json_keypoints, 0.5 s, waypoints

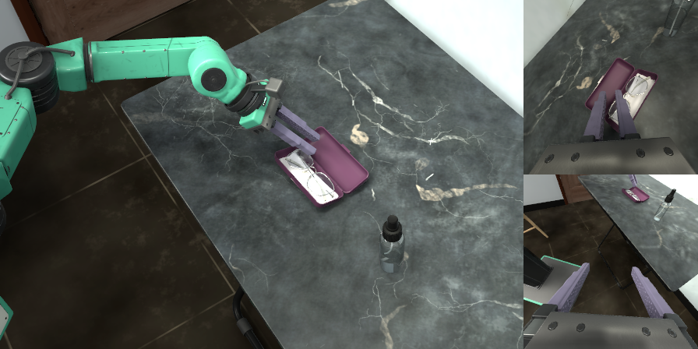R 485 -38 129, -15 75 -64, 98 22 2, 80. L 465 563 66, 64 9 -76, -7 -98 -17, 17. Camera 705 -246 1064, -24 57 -78, 96 25 -12
{"right": {"points": [504.0, -127.6, 206.4, 436.6, -48.7, 128.2, 534.2, -27.0, 129.9]}, "left": {"points": [388.0, 552.8, 157.5, 464.0, 545.0, 63.2, 466.4, 581.1, 69.3]}}

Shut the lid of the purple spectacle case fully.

{"right": {"points": [503.9, -127.8, 206.4, 436.6, -48.8, 128.1, 534.1, -27.1, 130.0]}, "left": {"points": [420.0, 561.6, 148.3, 491.3, 558.4, 50.1, 508.9, 584.7, 68.8]}}
